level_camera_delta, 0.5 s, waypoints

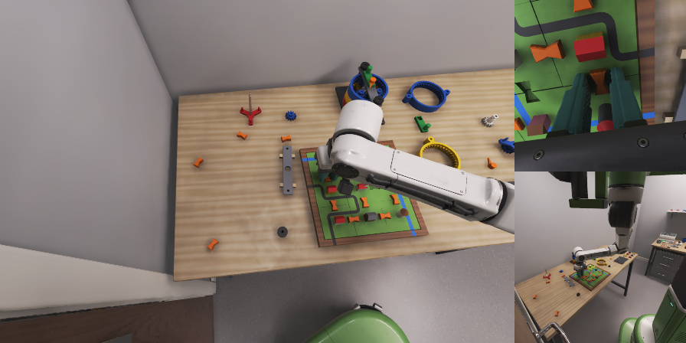R 187 614 275, 0 100 0, -99 0 -10, 24. Base. Head -30 65. Camera 646, 0 91 42, 100 0 0

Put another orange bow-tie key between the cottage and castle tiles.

R467455520500486500499 B500500500 E500499
